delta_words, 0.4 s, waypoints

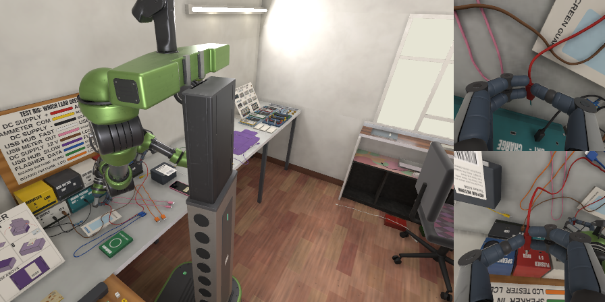R -472 744 1147, -29 95 10, -24 3 -97, 5, tips 0 -15 128, 12 7 131, -12 7 131. L -646 932 1000, -2 100 5, -33 4 -94, 3, tips 0 10 127, 12 -9 130, -12 -10 132. Base. Camera 1757, 1 50 86, 100 -2 0

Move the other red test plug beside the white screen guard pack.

R right 1 down 1 near 1 tipright 1 close 5t500504498i500495498m500495497 L right 1 down 26 away 1 tipaway 0 close 3t500493496i500506497m500510494 B500500500
